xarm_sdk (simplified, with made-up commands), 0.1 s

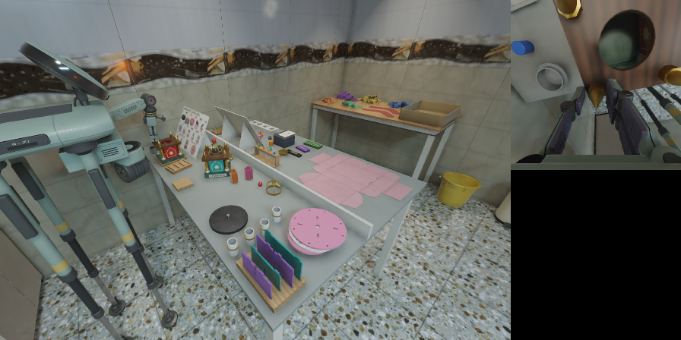R 429 436 154, -11 5 -99, -26 -97 -1, 34. Base. Camera 179 -1041 663, 50 70 -51, 80 -60 -4
arm.set_servo_cartesian([429.4, 436.0, 153.6, -179.2, 7.0, -15.0])
arm.set_gripper_position(238)
base.move(0.0, 0.0, 0.0)

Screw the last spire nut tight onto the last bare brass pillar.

arm.set_servo_cartesian([428.5, 436.4, 152.6, -179.4, 5.6, -15.0])
